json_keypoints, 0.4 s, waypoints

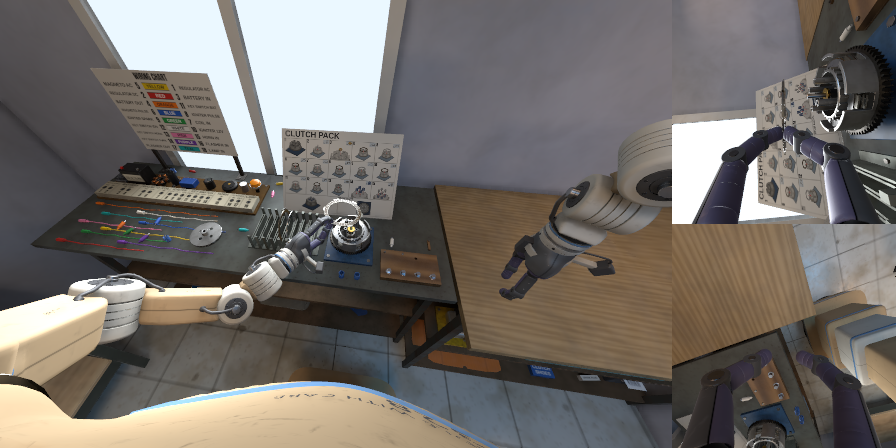R 361 -323 992, 0 0 -100, -92 39 0, 27, tips 0 -22 146, 0 22 146. L 504 86 957, 85 -52 -4, -2 5 -100, 0, tips 0 6 144, 0 -7 146. Base. Head 8 49. Camera 94 10 1441, 64 9 -76, 14 -99 0
{"right": {"points": [361.3, -323.6, 1112.4, 383.3, -332.4, 992.4, 339.6, -314.1, 992.4], "thumb": [0.0, -22.2, 145.8], "index": [0.0, 21.7, 146.5]}, "left": {"points": [401.3, 148.8, 962.6, 503.4, 87.0, 947.5, 503.9, 86.0, 967.4], "thumb": [0.0, 6.0, 144.4], "index": [0.0, -6.7, 145.5]}, "base": [0.0, 0.0, 0.000], "head": [0.138, 0.859]}

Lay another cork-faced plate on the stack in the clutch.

{"right": {"points": [361.5, -324.4, 1112.0, 383.5, -333.2, 992.0, 339.6, -314.9, 992.0], "thumb": [0.0, -21.3, 145.3], "index": [0.0, 21.9, 146.3]}, "left": {"points": [397.3, 117.2, 911.5, 500.9, 56.7, 901.3, 500.9, 56.7, 921.2], "thumb": [0.0, -20.4, 127.7], "index": [0.0, 32.8, 115.1]}, "head": [0.135, 0.860]}
